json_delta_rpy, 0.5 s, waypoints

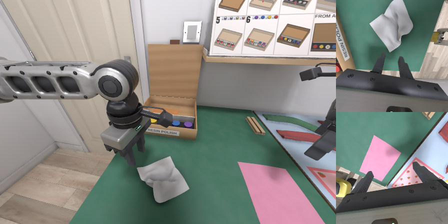R 330 -341 167, 0 0 -100, 61 -79 0, 110. L 320 101 97, 0 0 -100, -95 32 0, 36. Base. Head 3 33. Camera 129 5 366, 84 4 -55, 5 -100 0

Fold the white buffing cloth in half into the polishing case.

{"right": {"position": {"x": -8.1, "y": 46.6, "z": -16.8}, "rotation": {"roll": -0.1, "pitch": 0.0, "yaw": -1.2}, "grip": 0.81}, "left": {"position": {"x": 8.7, "y": -12.3, "z": -6.9}, "rotation": {"roll": 0.0, "pitch": 0.0, "yaw": -6.3}}, "base": {"forward": -0.2, "left": 0.0, "turn_left": 0.0}, "head": {"pan": 0.1, "tilt": 0.0}}
